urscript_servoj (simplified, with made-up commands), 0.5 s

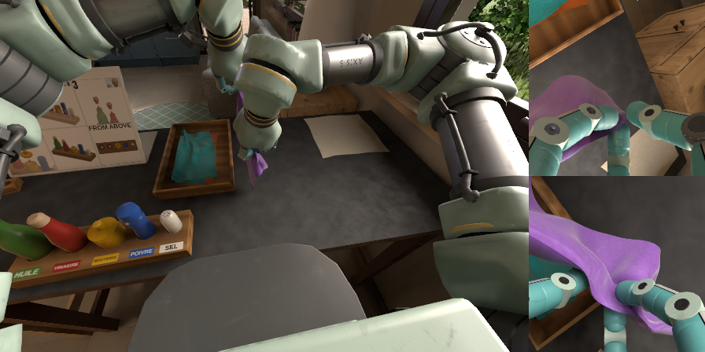R joints 107 25 -88 123 -133 108 47, 469 -50 165, 44 7 -89, -85 -27 -44, 17, tips 0 -33 146, 8 3 146, -8 3 146. L joints 110 10 -82 87 -138 107 45, 598 -34 267, 57 -10 -81, 82 6 57, 7, tips 0 17 147, 8 -3 146, -8 -3 146. Torso joints 244. Base. Head -10 48. Camera 104 -14 478, 65 -12 -75, -17 -98 0
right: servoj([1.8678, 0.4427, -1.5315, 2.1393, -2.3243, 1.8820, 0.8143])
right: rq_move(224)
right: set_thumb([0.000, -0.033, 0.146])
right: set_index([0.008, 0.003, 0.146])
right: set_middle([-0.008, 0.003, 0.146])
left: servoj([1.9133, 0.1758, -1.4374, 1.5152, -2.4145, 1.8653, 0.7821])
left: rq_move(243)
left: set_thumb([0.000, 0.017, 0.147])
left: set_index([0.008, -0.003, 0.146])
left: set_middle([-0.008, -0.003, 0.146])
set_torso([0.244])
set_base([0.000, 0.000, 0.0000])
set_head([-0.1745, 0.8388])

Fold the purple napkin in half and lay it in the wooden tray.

right: servoj([1.8674, 0.4427, -1.5300, 2.1481, -2.3240, 1.8852, 0.8212])
right: rq_move(251)
right: set_thumb([0.000, -0.033, 0.147])
right: set_index([0.004, 0.002, 0.144])
right: set_middle([-0.004, 0.002, 0.144])
left: servoj([1.9158, 0.1768, -1.4368, 1.5234, -2.4129, 1.8697, 0.7869])
left: rq_move(255)
left: set_thumb([0.000, 0.017, 0.146])
left: set_index([0.004, -0.002, 0.145])
left: set_middle([-0.004, -0.002, 0.144])
set_head([-0.1761, 0.8389])
